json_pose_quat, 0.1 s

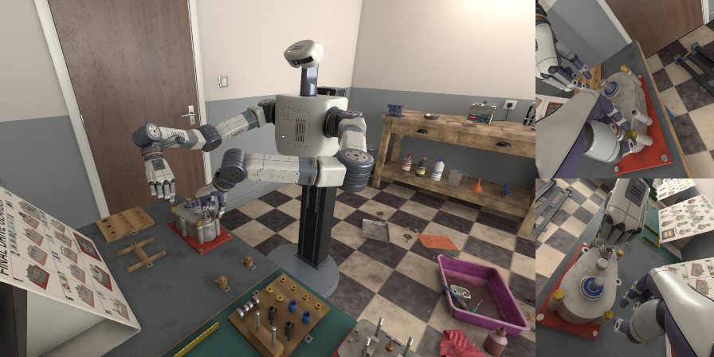R 686 -64 965, 0 0 -100, 16 99 0, 7, tips 15 31 124, 16 62 125, 7 44 74, -10 40 66, -21 39 59. L 605 83 939, 0 0 -100, -21 98 0, 3, tips 15 -33 124, 16 -60 125, 7 -44 74, -10 -40 66, -21 -39 60. Base. Camera 972 697 1379, -64 -65 -41, -72 70 1
{"right": {"position": [0.686, -0.064, 0.965], "rotation": [0.002, -0.080, -0.997, 0.000], "gripper": 0.007, "thumb": [0.015, 0.031, 0.124], "index": [0.016, 0.062, 0.125], "middle": [0.007, 0.044, 0.074], "ring": [-0.010, 0.040, 0.066], "little": [-0.021, 0.039, 0.059]}, "left": {"position": [0.605, 0.083, 0.939], "rotation": [0.001, 0.107, -0.994, 0.001], "gripper": 0.003, "thumb": [0.015, -0.033, 0.124], "index": [0.016, -0.060, 0.125], "middle": [0.007, -0.044, 0.074], "ring": [-0.010, -0.040, 0.066], "little": [-0.021, -0.039, 0.060]}, "base": [0.000, 0.000, 0.000]}

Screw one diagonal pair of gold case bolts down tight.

{"right": {"thumb": [0.016, 0.031, 0.124], "index": [0.015, 0.062, 0.125], "little": [-0.021, 0.039, 0.060]}, "left": {"position": [0.605, 0.084, 0.939], "rotation": [0.001, -0.006, -1.000, 0.000], "gripper": 0.000, "thumb": [0.017, -0.046, 0.120], "index": [0.018, -0.049, 0.121], "middle": [0.007, -0.044, 0.071], "ring": [-0.010, -0.040, 0.063], "little": [-0.020, -0.039, 0.057]}}
